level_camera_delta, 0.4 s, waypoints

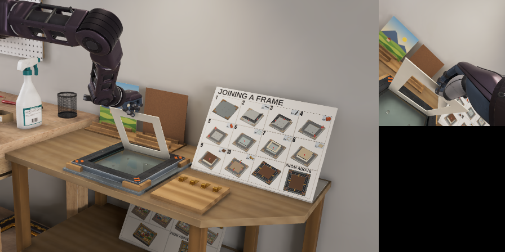R -159 402 1414, 27 86 44, 42 -51 75, 0, tips 13 34 104, 20 44 105, 6 44 105, -8 34 48, -18 34 43. Base. Camera 585, 2 29 96, 100 -6 0

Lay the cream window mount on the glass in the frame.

R485518481502502500501t501510497i499496499m499494497r499499500l500500500 B500500500
